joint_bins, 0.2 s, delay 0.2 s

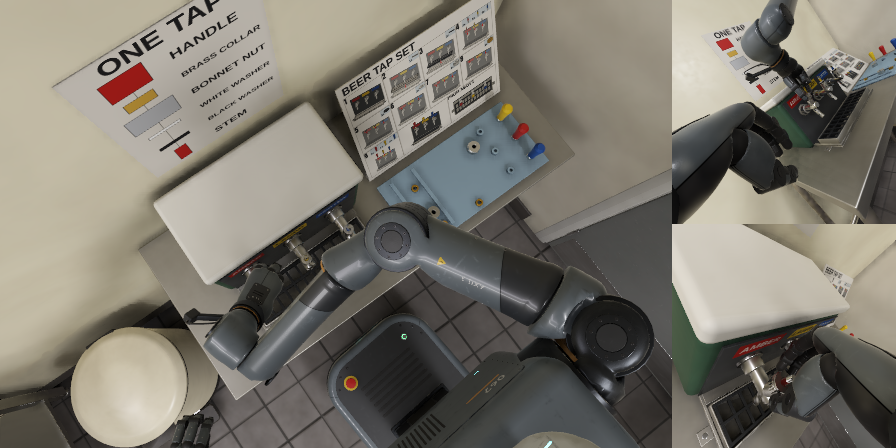R joints 85 -1 -104 76 74 -95 163, 477 105 984, 0 0 -100, 43 -90 0, 31, tips 15 22 123, 26 69 125, 6 70 124, -14 42 56. L joints -40 41 9 92 -49 58 69, 331 371 976, 37 -39 -84, -60 59 -54, 22, tips 17 -27 123, 25 -66 124, 6 -66 125, -14 -66 121. Torso joints 843. Base. Camera 316 44 2107, 15 -12 -98, -64 -76 0

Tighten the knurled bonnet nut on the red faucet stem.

138 140 114 155 108 149 103 86 129 128 128 128 128 128 128 128 128 128 128 130 128 128 128 128 128 128 128 59 128 128 128 128 128 128 128 128 128 128 128 128 128 128 128 128
